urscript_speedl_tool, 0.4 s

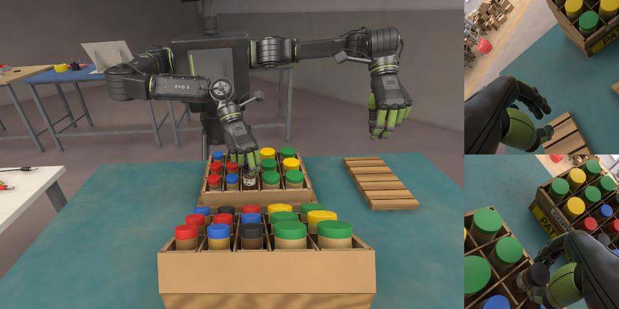R 18 406 595, 3 100 -1, 38 -2 -93, 29, tips 16 24 124, 24 69 126, 6 67 126, -10 42 56, -22 42 51. L 345 313 593, -1 100 1, 5 0 100, 15, tips 15 -32 124, 24 -62 126, 7 -62 125, -10 -41 66, -21 -39 59. Base. Camera 1317, -4 51 86, 100 7 0

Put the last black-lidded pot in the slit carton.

speedl(in_tool([0.000, -0.002, 0.069, 0.00, 0.00, 0.00]), a=5) # right
rq_move(216) # right
set_thumb([0.000, 0.000, 0.000]) # right
set_index([0.000, 0.000, 0.000]) # right
set_middle([0.000, 0.000, 0.000]) # right
set_ring([0.000, 0.000, 0.000]) # right
set_little([0.000, 0.000, 0.000]) # right
speedl(in_tool([-0.001, 0.000, 0.000, 0.00, 0.00, 0.00]), a=5) # left
rq_move(216) # left
set_thumb([0.000, 0.000, 0.000]) # left
set_index([0.000, 0.000, 0.000]) # left
set_middle([0.000, 0.000, 0.000]) # left
set_ring([0.000, 0.000, 0.000]) # left
set_little([0.000, 0.000, 0.000]) # left
set_base([0.000, 0.000, 0.000])
